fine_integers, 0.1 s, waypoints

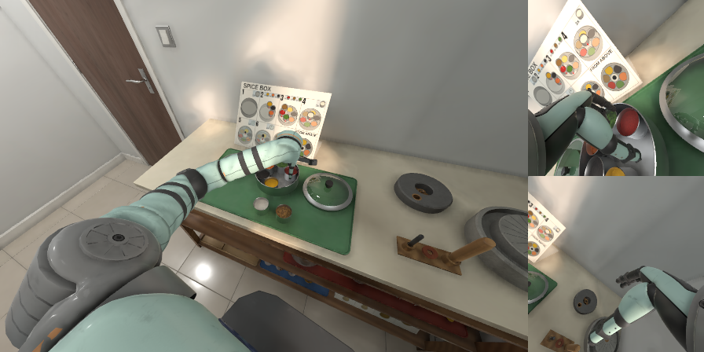R 523 -139 537, 0 0 -100, 100 0 0, 81, tips 13 -10 103, 18 89 104, 3 90 105. L 574 234 84, 0 -1 -100, -92 -38 0, 51, tips 13 4 104, 13 -82 105, 5 -36 61. Base. Head 32 42. Camera 120 44 568, 56 39 -73, 52 -85 -6
52261,-13883,53653,22206,22212,-51,8060,1259,-1033,10330,1784,8897,10428,338,8962,10529,57420,23361,8397,26087,-17437,84,5061,1266,397,10427,1271,-8204,10529,549,-3644,6081,0,0,0,5558,7311

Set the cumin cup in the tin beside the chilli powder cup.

52220,-13941,53663,22223,22219,-17,8060,1258,-1031,10331,1784,8896,10429,337,8960,10529,54940,22449,8404,25594,-18146,58,5032,1262,387,10430,1277,-8214,10528,549,-3625,6258,-3,44,-4,5489,7284
